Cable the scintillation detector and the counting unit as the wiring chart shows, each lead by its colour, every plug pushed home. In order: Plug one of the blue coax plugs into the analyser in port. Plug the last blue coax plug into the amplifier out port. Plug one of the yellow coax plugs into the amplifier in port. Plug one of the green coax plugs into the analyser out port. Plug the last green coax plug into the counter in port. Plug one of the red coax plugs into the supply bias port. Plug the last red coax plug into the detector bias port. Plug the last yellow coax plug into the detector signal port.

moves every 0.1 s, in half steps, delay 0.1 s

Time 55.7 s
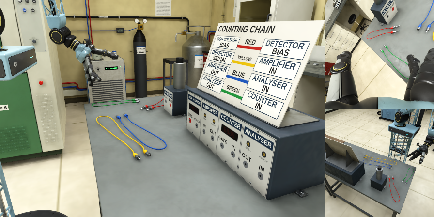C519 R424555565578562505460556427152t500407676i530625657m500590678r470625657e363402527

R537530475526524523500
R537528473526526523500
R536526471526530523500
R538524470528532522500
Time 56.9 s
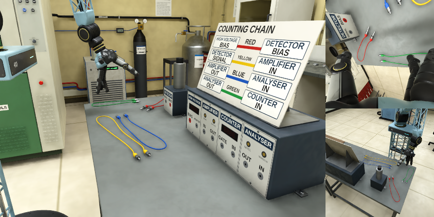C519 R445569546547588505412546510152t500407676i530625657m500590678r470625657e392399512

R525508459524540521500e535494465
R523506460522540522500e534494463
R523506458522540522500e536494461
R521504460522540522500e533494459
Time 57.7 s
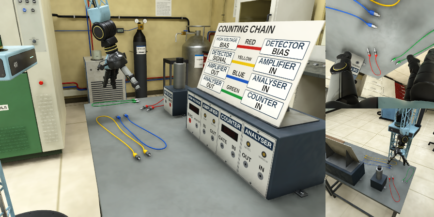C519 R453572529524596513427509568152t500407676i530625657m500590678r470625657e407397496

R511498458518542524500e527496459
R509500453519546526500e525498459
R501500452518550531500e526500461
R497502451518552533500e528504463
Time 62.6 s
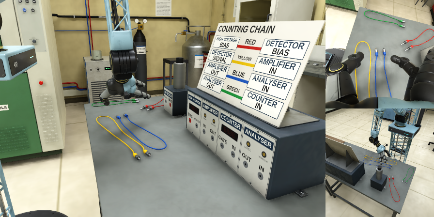C519 R453578496479569569590486542071t500444676i530625657m500539668r470625657e446418466

R500524500t500510494m500490495
R500524500498500499500t500511489m500490499
R502526500t500511485m500490500
R500526498498500499500t500510487m500495500
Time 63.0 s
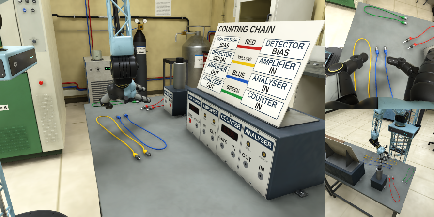C519 R453584495479570568590486542045t500458668i530625657m500526660r470625657e448422467

R500526500t500509492m500494499
R500526500498502499500t500507497
R500526500498502499500t500506500m500497500
R499524502498500499500t500505501
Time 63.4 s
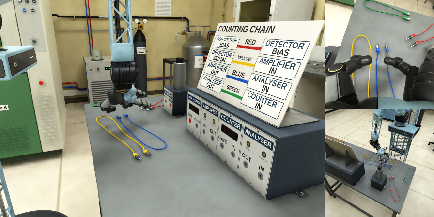C519 R453589495480571568590486542027t500469657i530625657m500520660r470625657e451427467

R499524504498500499500t500506501
R499522504t500505500
R499520502t500505500
R497514503t500500499m500499499
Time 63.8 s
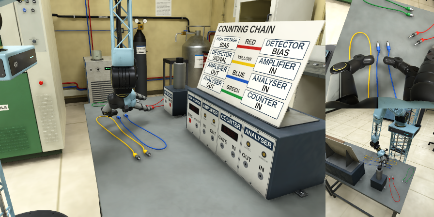C519 R453594496480572567590486542021t500475658i530625657m500519660r470625657e454431468

R497510505498500500500t500502499i500498502m500495498r500498502
Rt500503500i500499500m500501500r500499500
R500502502t500502500m500499500
Rt500502500i500502498m500502501r500502498
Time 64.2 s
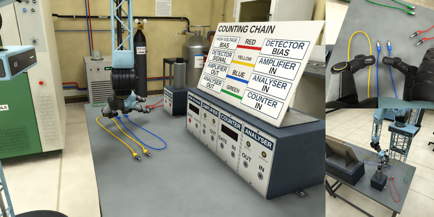C519 R452596497480572566590486542017t500477658i530622659m500517659r470622659e455432469

hold
Rt500501500
hold
R498500500t500499500m500502500
R497502503t500498500m500503500
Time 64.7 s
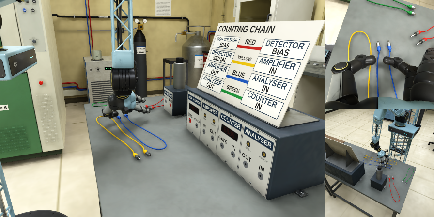C519 R452596497480572566590486542017t500478658i530622659m500518660r470622659e455432469

R496504507
R496506509
R496506509r500503497
R496506509
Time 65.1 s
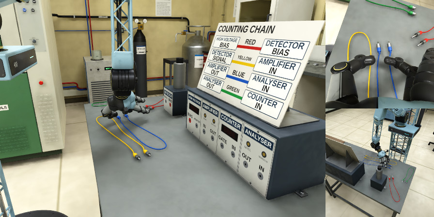C519 R452597498480572566590486542021t500477658i530622659m500521660r470622659e455433470

R496506509
R496506509500502500500i500503497
R498506509
R496506507
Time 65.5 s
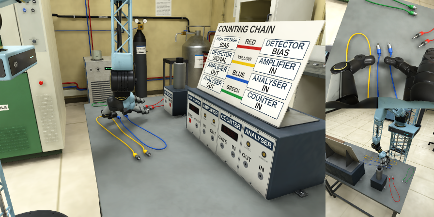C519 R451598500481572566590486541021t500477658i530622659m500521660r470622659e455434471

R496506509
R496506509500502498500
R496506509
R496506507
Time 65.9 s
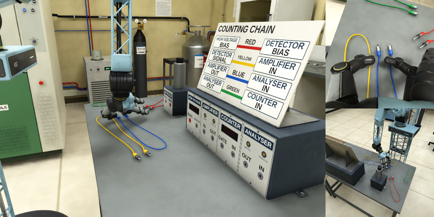C519 R450599502482573566590486540021t500477658i530622659m500521660r470622659e456435472

R496506509
R496506509500502500500
R496506509
R496506507500502500500
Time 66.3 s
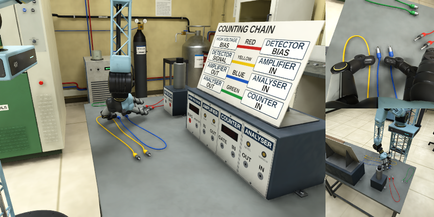C519 R449601504482573567591486540021t500477658i530622659m500521660r470622659e456436473

R497506507
R497508507500502500500
R497508507
R497508507
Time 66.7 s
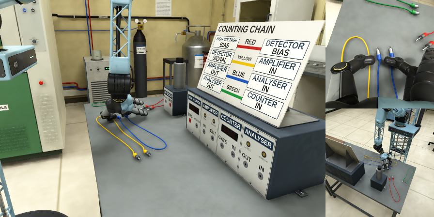C519 R449602506483572567591486539021t500477658i530622659m500521660r470622659e457438474

R499508504
R500508502
R500508502
R501508504
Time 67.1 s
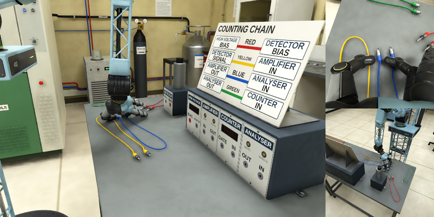C519 R448604506483572567591486539021t500477657i530622659m500521660r470622659e457439474

R500500500
R502498500t500499501
hold
Rt500499501
hold
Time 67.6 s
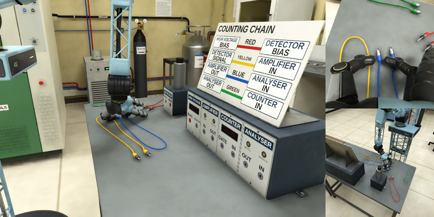C519 R449603506483573567591486539022t500476658i530622659m500521660r470622659e457439474

hold
Rt500501501i500503497m500499500r500503497
Rt500505500m500495500
hold
Rt500505500i500503497m500495500r500503497
Rm500495500
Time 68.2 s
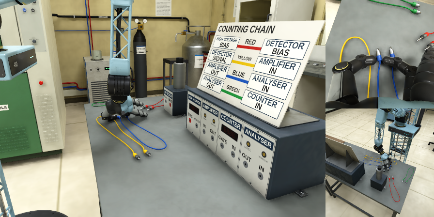C519 R449604506483573567591486539014t500480658i530621660m500517660r470621660e457439474

Rt500503500m500495500
Rt500503500m500495500
Rt500504500m500495500
Rt500500499m500498499
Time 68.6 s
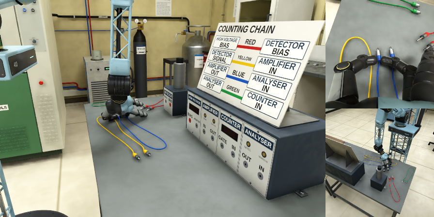C519 R449603506483573567591486539006t500483658i530621660m500512661r470621660e457439474

Rt500504498i500502498m500493496r500502498
Rt500507496i500498502m500489493r500498502
Rt500508496i500494505m500487493r500494505
Ri500492506r500492506
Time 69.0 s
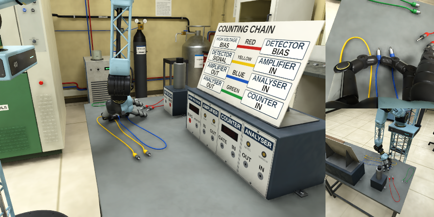C519 R449603506483573567591486539006t500482658i530618663m500512660r470618663e457439474

R500496500i500492506r500492506
R500488500i500494504r500492505
R498478500t500509495i500495503r500493505
R498468500i500496503r500493504
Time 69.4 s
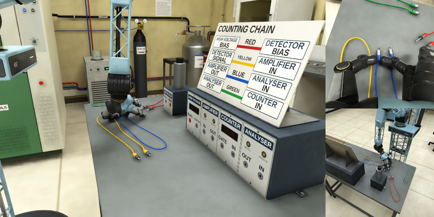C519 R449601506483573567591486539006t500482659i530609670m500511660r470610669e456437474

R500462500i500495503r500493504
R500462500
R500470500i500499500r500494503
R500480500i500498501r500495503
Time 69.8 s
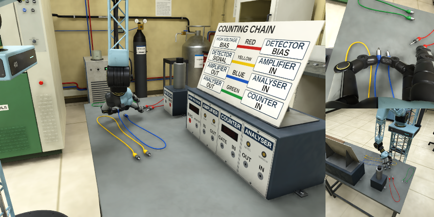C519 R449595506483573567591486539006t500483659i530604673m500511661r470603673e453431473

Ri500497502r500495502
hold
hold
Ri500500499r500497501
